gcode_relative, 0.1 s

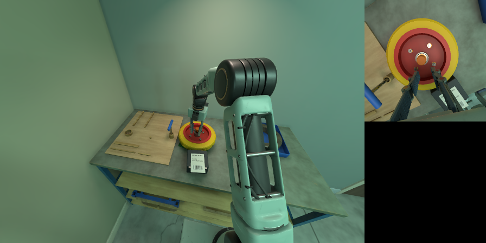R 557 170 1037, 1 0 -100, -24 -97 0, 37. Base. Camera 3 151 1593, 74 14 -65, 19 -98 0

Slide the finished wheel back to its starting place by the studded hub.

G91 G1 X-0.3 Y0.4 Z-1.1 A-0.4 B0.2 C0.0 S0.3
